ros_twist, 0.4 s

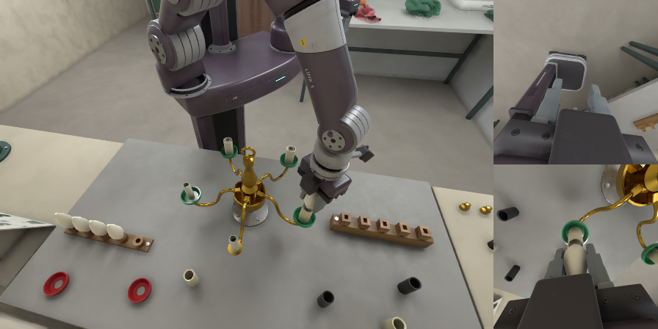R 470 -105 202, -3 -1 -100, -100 9 3, 33. L 73 412 330, 0 0 -100, 100 -5 0, 42. Base. Camera 612 -390 670, -53 37 -76, 60 80 -3

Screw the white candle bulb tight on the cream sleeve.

right_twist: {linear: {x: 0.001, y: 0.000, z: 0.000}, angular: {x: 0.00, y: -0.01, z: 0.01}}
right_gripper: {position: 0.046}
left_twist: {linear: {x: 0.000, y: 0.000, z: 0.000}, angular: {x: 0.00, y: 0.00, z: 0.00}}
left_gripper: {position: 0.042}
cmd_vel: {linear: {x: 0.000, y: 0.000}, angular: {z: 0.000}}
